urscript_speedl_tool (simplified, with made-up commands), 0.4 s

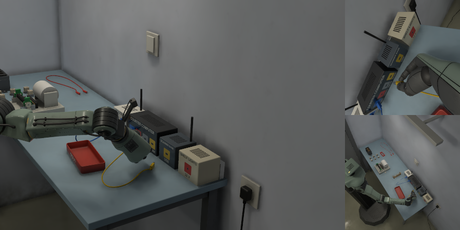R -90 666 1451, -5 33 94, 68 71 -21, 0, tips 19 45 148, 22 67 150, 8 54 76, -14 52 68. Base. Camera 747, 1 36 93, 100 -4 0

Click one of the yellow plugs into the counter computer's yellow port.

speedl(in_tool([0.011, -0.008, 0.027, 0.18, 0.22, 0.66]), a=5)
rq_move(255)
set_thumb([0.000, 0.000, 0.000])
set_index([0.000, 0.000, 0.000])
set_middle([0.000, 0.000, 0.000])
set_ring([0.000, 0.000, 0.000])
set_base([0.000, 0.000, 0.000])
